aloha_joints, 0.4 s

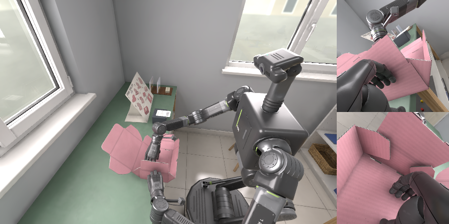R joints 46 12 -46 73 62 -69 -43, 507 6 758, 0 1 -100, 21 98 1, 52, tips 15 13 125, 21 80 126, 4 80 126, -13 81 121, -28 83 109. L joints 31 46 -43 88 115 -48 -76, 463 147 788, 14 -46 -88, -25 84 -48, 51, tips 15 -13 124, 20 -78 125, 3 -81 125, -13 -81 121, -27 -83 109. Torso joints 277. Base. Camera 378 580 1611, 8 -79 -61, -99 -13 3
[0.544, 0.807, -0.752, 1.543, 2.011, -0.837, -1.324, 0.53, 0.015, -0.013, 0.124, 0.020, -0.078, 0.125, 0.003, -0.081, 0.125, -0.013, -0.081, 0.121, -0.027, -0.083, 0.109, 0.798, 0.218, -0.809, 1.282, 1.078, -1.203, -0.743, 0.54, 0.015, 0.013, 0.125, 0.021, 0.080, 0.126, 0.004, 0.080, 0.126, -0.013, 0.081, 0.121, -0.028, 0.083, 0.109, 0.277, 0.000, 0.000, 0.000]

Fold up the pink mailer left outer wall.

[0.376, 1.129, -0.837, 1.970, 1.802, -0.396, -0.926, 0.56, 0.015, -0.013, 0.124, 0.021, -0.082, 0.125, 0.004, -0.083, 0.125, -0.013, -0.081, 0.121, -0.027, -0.083, 0.109, 0.788, 0.220, -0.812, 1.272, 1.073, -1.194, -0.751, 0.58, 0.014, 0.011, 0.125, 0.020, 0.082, 0.126, 0.004, 0.080, 0.126, -0.013, 0.081, 0.121, -0.028, 0.083, 0.109, 0.276, 0.000, 0.000, 0.000]
